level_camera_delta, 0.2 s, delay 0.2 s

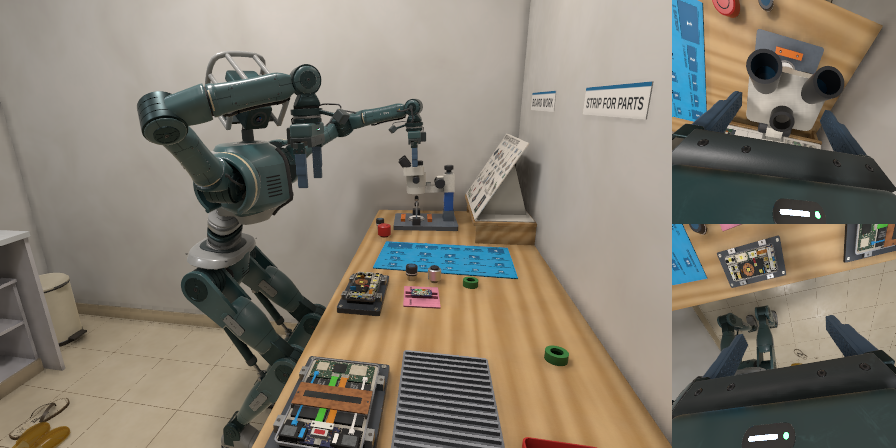R -64 152 882, 0 100 0, -22 0 -98, 110. L 304 223 1556, 3 100 0, 18 0 98, 110. Base. Camera 484, -1 29 96, 100 5 0

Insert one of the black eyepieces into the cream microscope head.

R500500500 L498459499500500500500
